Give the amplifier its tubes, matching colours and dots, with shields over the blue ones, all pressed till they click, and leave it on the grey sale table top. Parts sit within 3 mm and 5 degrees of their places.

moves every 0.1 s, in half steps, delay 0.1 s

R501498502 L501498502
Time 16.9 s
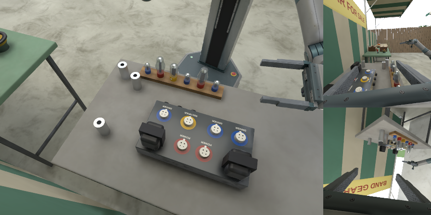C558 R432610481525507403597498524128e475657577 L577613345403507524523489597128e670641403

B502503501
B507512504
R504498499 B514524507
B520536511
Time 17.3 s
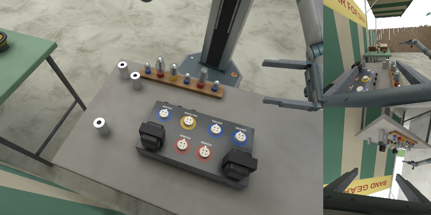C558 R433610478525507404597498525128e476657574 L579612343403508523522489597128e671641401

B524545514
B528551515
B530553516
B529553516
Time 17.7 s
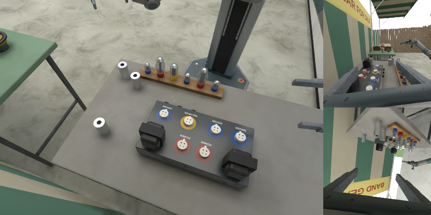C558 R448610449529507405596498529128e485657551 L599613321402507519518489598128e686641386

B527550516
B524544514
B520536511
B514526508
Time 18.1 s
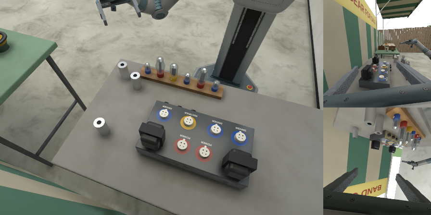C558 R463610422534507406594498534128e496657524 L620614300401507515514489598128e705641369

B508514505
hold
hold
hold
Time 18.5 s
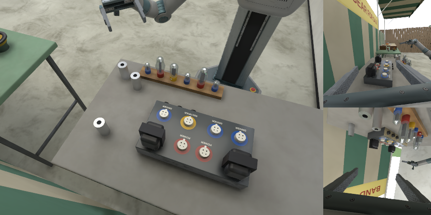C558 R467610415535507406594498535128e500657515 L626613296401507514513489599128e712641363

hold
hold
hold
hold
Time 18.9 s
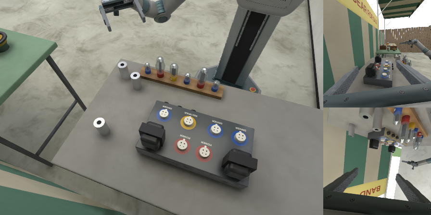C558 R467610415535507407594498535128e500657515 L625613296401507513513489599128e711641363

hold
hold
L502498501
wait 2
R518502497509486502460 L501498502
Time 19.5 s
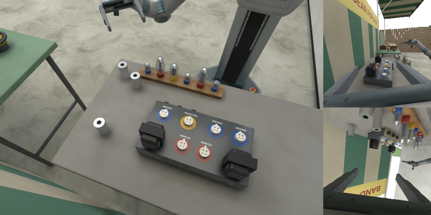C558 R467610415535507406594498535128e500657515 L625613296401507513513489599128e711641363

R540504493519472503460
R563508487534452509460
R581514484542438516471
R587518485546430523500
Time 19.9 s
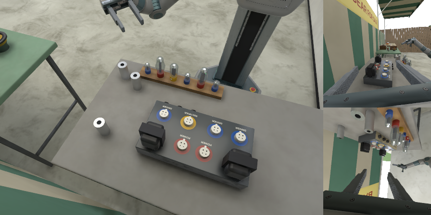C558 R474611413552520417585495552059e493650515 L625613296401507513513489599128e711641363

R588520488545428527500e401392427
R583520492540428533500e418402404
R578520495535428538500e437418384
R569518494529432540500e458436377
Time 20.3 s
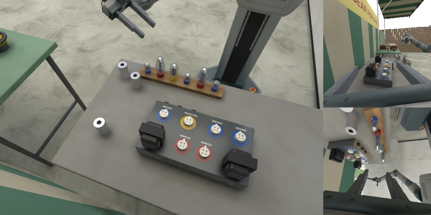C558 R490615411575549456556489582059e475632504 L625613296401507513513489599128e711641363

R562518493522438542500e470444384
R558518491515440541500e472432404
R557520489510438543500e468412420
R557520489506436544500e469398425
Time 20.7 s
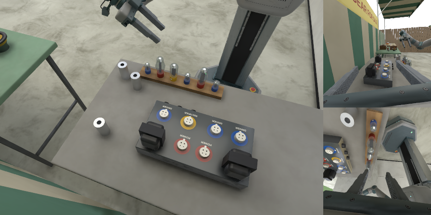C558 R501619409569572493523487596059e468620484 L625613296401507513513489599128e711641363

R558524486501432548500e479398415
R559526480495428551500e491406405
R560528475487424551500e500410402
R561526471480422549500e506408407
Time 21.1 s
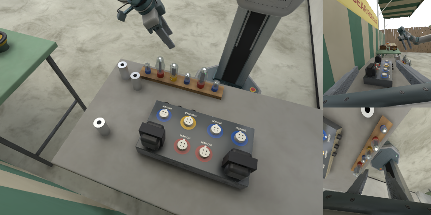C558 R511623406542589518484488598059e464602470 L625613296401507513513489599128e711641363

R559526467473422547500e510406416
R561528465468420542500e513402426
R562528460462420537500e514400438
R563530458459420532500e518410445
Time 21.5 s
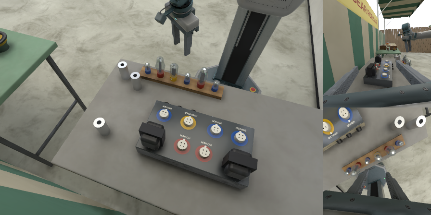C558 R522629399506599514442491581059e465586454 L625613296401507513513489599128e711641363

R565530455455422527500e518448454
R568528454454420521500e517486462
R569528456452422515500
R569526458455426508500
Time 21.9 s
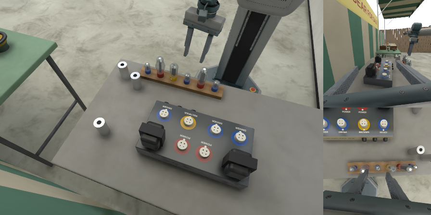C558 R533634391488598485411496545059e469574445 L626613296401507514513489599128e711641363

R561520467462440504500
R548516477469454500500
R528510488481472499500
hold
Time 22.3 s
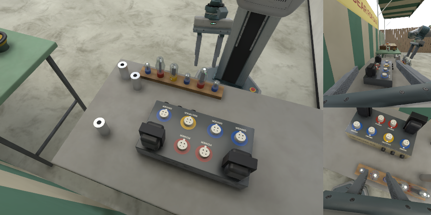C558 R543638385495592460401499511059e469580444 L626613296401507513513489599128e711641363

R504500499
hold
R501498502
hold
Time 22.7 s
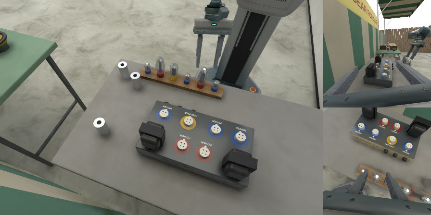C558 R544638384497591459400500508059e469582445 L626613296401507513513489599128e711641363

hold
hold
R497498505
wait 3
R499520502
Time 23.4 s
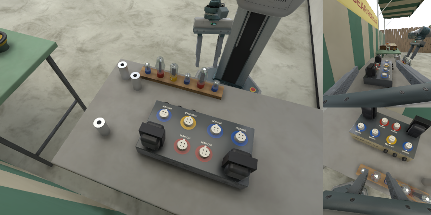C558 R544638385497591459400500508059e469582446 L625613296401507513513489599128e711641363

R498544501
R496570501
R496582501
R499580502
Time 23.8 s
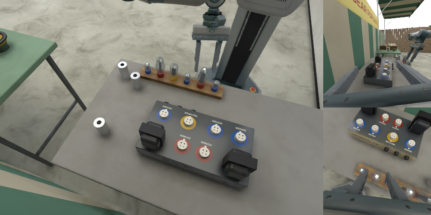C558 R544647384497591459400500508059e469587446 L626613296401507513513489599128e711641363

R501568502
R501552504
R501538504
R501522502
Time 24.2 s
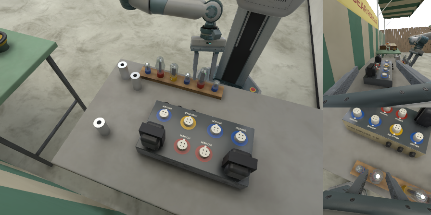C558 R544659384497591459400500508059e469596448 L625613296401507513513489599128e711641363

hold
hold
R499498502
R499498502498500501460
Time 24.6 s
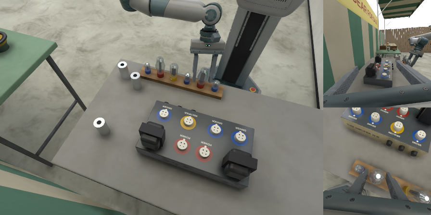C558 R544661384497591459400500508059e470598449 L625613296401507513513489599128e711641363

R499498502498500501460
R501498502500500500460
R501500502500500500490
R501492502500500500490
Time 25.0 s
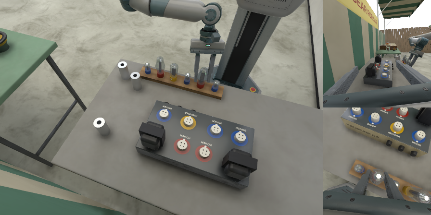C558 R544661384497591458400500508045e470598449 L625613296401507513513489599128e711641363

R501478502500500500490
R501462502
R501448502e494458493
R499446502
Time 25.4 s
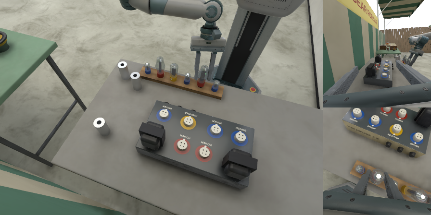C558 R544657384496591458400500508045e469596448 L625613296401507513513489599128e711641363

R499448502
R499462504
R501478502
hold
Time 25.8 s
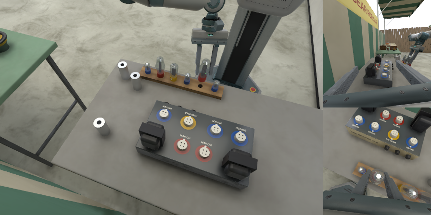C558 R544649384497591458400500508045e469589447 L626613296401507513513489599128e711641363

hold
hold
R491488482500504500500
R482478457500512500500
R471468425500520500500
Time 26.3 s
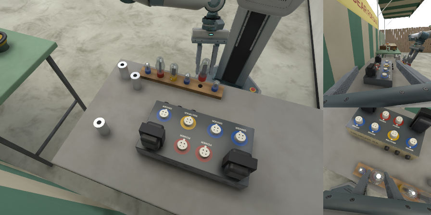C558 R543648384496591458400500508045e469588447 L625613296401507513513489599128e711641363

R464464404498526501500
R460460391498528501500
R456462385498530501500
R456466384498530501500
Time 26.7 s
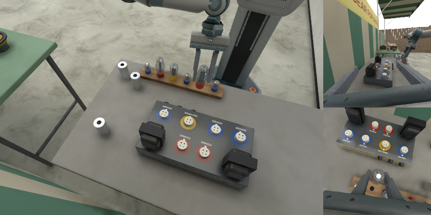C558 R538642368491591460403500522045e472585440 L625613296401507513513489599128e711641363

R455470382498532501500
R455474382496532501500
R453478382496532501500
R453484382496530501500
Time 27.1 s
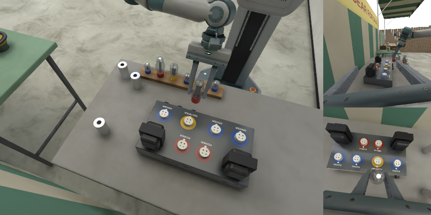C558 R530637346483591463409500541045e479581429 L625613296401507513513489599128e711641363

R453488382498530501500
R455492382498532501500
R456496384496532501500
R460500397496528501500
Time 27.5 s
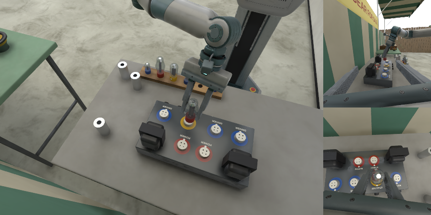C558 R522635325477591467418500557045e488579417 L626613296401507513513489599128e712641363

R467502418497522503500
R479500452
R490500480
R495498497
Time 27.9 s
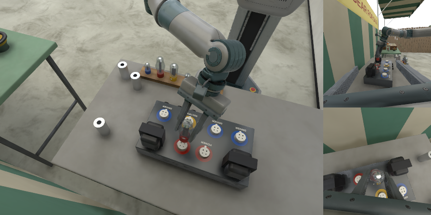C558 R516636309471591470427500569045e500578407 L626613296401507513513489599128e712641363

hold
R499498502
R501502502
R501518502
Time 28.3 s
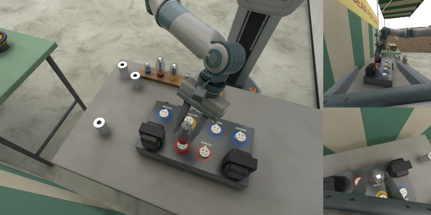C558 R515636308471591469428500569045e500579407 L625613296401507513513489599128e712641363

R499534502
R499540502
R499534502499500498500
R501524504
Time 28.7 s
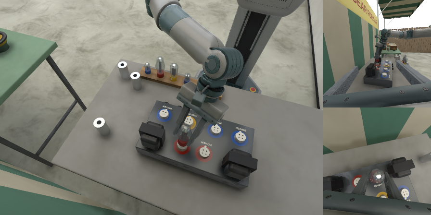C558 R515641308471591469428500569045e500581407 L626613296401507513513489599128e712641363

R499518504
hold
hold
hold
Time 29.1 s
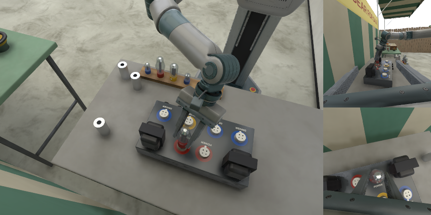C558 R515645308471591469428500569045e500583407 L626613296401507513513489599128e712641363

hold
R501510502
R501522502
R501532502
R499532504
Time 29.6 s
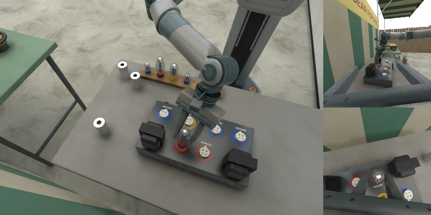C558 R515647308471591469428500569045e500584407 L626613296401507513513489599128e712641363

R499534504
hold
R499528504
R499520504
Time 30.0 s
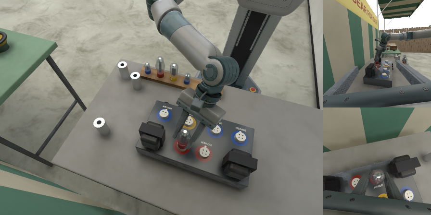C558 R515647308470590468428500569045e500585407 L626613296401507513513489599128e711641363

R499512504
R499506504
R499504504
hold
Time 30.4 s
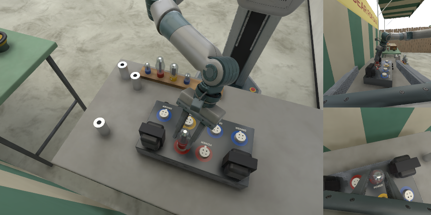C558 R515647308470590469428500569045e500584407 L626614296401507513513489599128e711641363

hold
R499500504
R499496504
R499494504
hold
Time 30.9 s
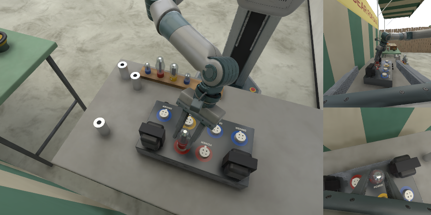C558 R515647308471590469428500569045e500584407 L626613296401507513513489599128e712641363

R499498502
R499500502
hold
hold
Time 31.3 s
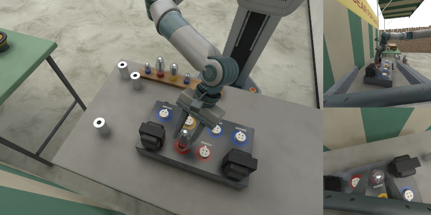C558 R515647308471591469428500569045e500584407 L626613296401507513513489599128e712641363

hold
R499500502500500500514
hold
hold
R501500504
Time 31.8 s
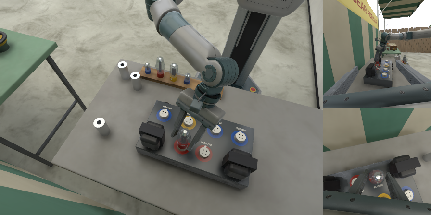C558 R515647308471591469428500569059e500584407 L626613296401507513513489599128e712641363

R501486504
R501462504
R499432502
R499406502
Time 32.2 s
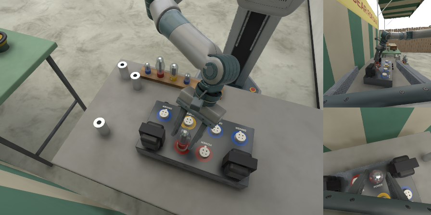C558 R515644308471591469428500569059e500583407 L625613296401507513513489599128e712641363

R499388504
R501382504
R504396522502502499500
R510426551502506499500
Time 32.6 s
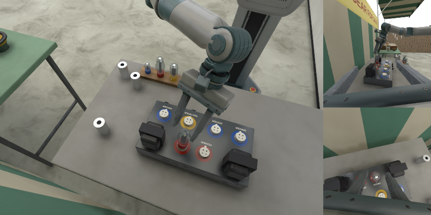C558 R515625308471591469428500569059e500573407 L626613296401507513513489599128e712641363

R514466583500508500484
R520508604499510498500e451518540
R521538616499512498500e449536543
R522552620501512498500
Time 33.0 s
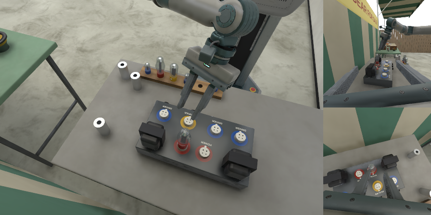C558 R518620322470591470431501572043e494569412 L626613296401507514513489599128e712641363

R525556622502512499500
R525556622502512499500
R525556622504514499500e467524538 Le495502497
R523556622503514497500e469508538
